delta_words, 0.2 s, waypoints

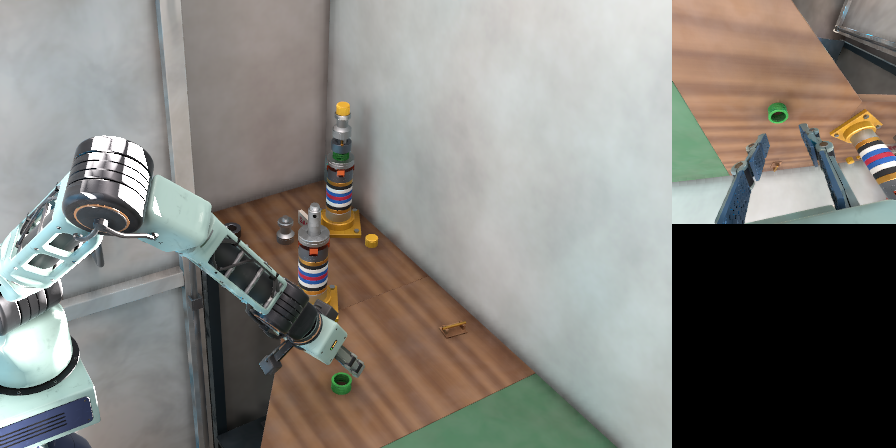R 45 1020 1042, 35 82 45, -79 0 62, 54. Base. Camera 1092, 2 57 82, 100 -4 0

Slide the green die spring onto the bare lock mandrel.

R right 2 down 19 tipaway 0 B500500500
